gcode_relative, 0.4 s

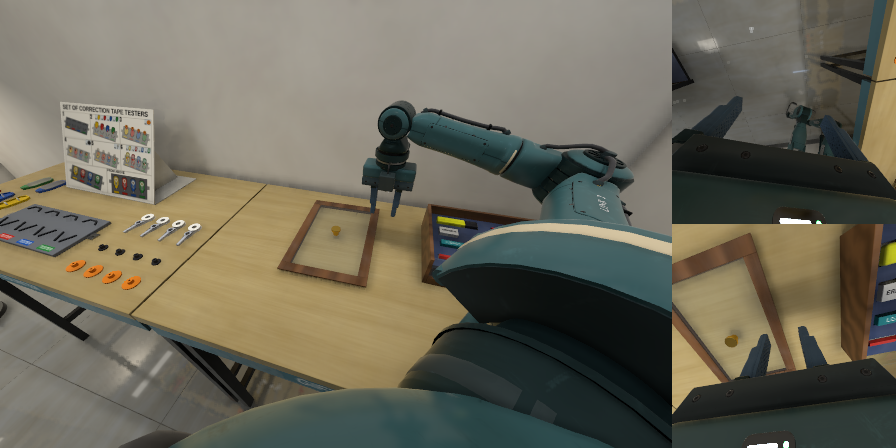R 382 -430 106, -1 0 -100, -83 -56 1, 40. L 425 445 287, 0 0 -100, 22 -98 0, 110. Base. Head -38 39. Camera 96 -53 435, 61 -48 -64, -62 -78 0

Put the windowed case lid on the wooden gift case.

T1 G91 G1 X66.0 Y67.6 Z-19.8 A0.1 B0.0 C15.6 S39.9
